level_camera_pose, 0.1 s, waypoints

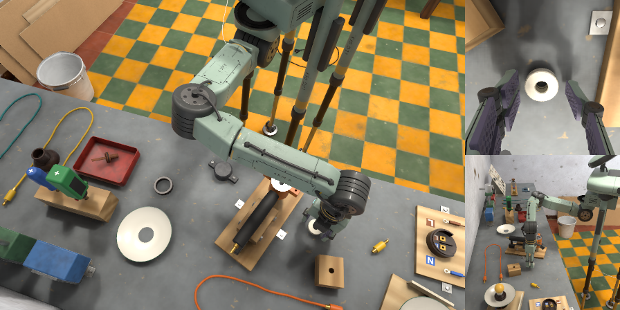R 229 792 205, 0 100 0, -79 0 61, 55. Base. Camera 824, 0 89 47, 100 0 0
R557698301500600500421500561055 B500500500

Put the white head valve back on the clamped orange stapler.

R557700301500600500420500561055
